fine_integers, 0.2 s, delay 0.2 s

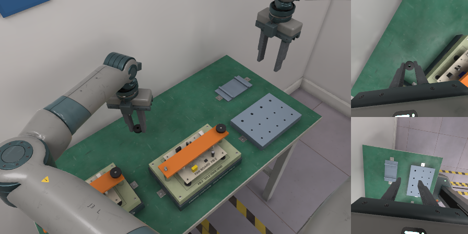R 561 -336 202, 0 0 -100, -100 -7 0, 60. L 662 137 108, 2 0 -100, -66 -75 -1, 30. Base. Camera 106 295 819, 56 -31 -77, -56 -83 -7
56120,-33561,20222,-22981,21412,44,5997,66209,13720,10799,-29323,11119,-282,3017,0,0,0

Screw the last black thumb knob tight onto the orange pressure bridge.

56128,-33548,20205,-22978,21406,40,5997,57775,14146,15056,-31352,-2274,-61,2202,-1,-6,3
